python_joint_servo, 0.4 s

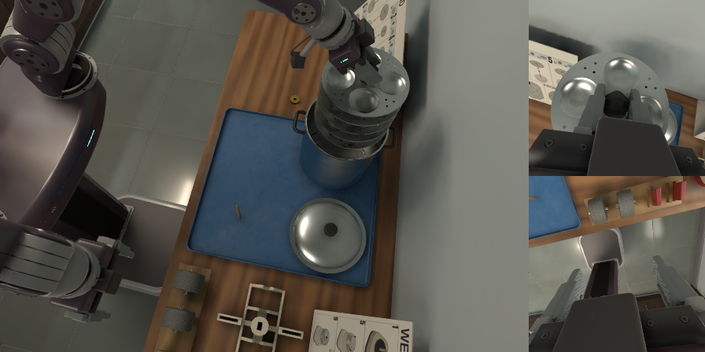R joints 2 -4 22 122 0 39 -2, 334 -196 341, 0 0 -100, 0 -100 0, 94. L joints 10 38 9 69 -1 21 1, 701 309 409, 67 13 -73, 19 -98 0, 33. Torso joints 831. Base. Camera 606 -194 971, -10 37 -92, 97 24 0
right.servo_j([0.027, -0.065, 0.387, 2.135, 0.000, 0.685, -0.027])
right.gripper.move(0.094)
left.servo_j([0.183, 0.663, 0.163, 1.200, -0.016, 0.362, 0.020])
left.gripper.move(0.033)
torso.move(0.831)
base.move(0.000, 0.000, 0.000)

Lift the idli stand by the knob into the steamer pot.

right.servo_j([0.029, -0.067, 0.388, 2.137, 0.000, 0.683, -0.029])
left.servo_j([0.183, 0.725, 0.244, 1.233, -0.030, 0.188, 0.034])
left.gripper.move(0.000)
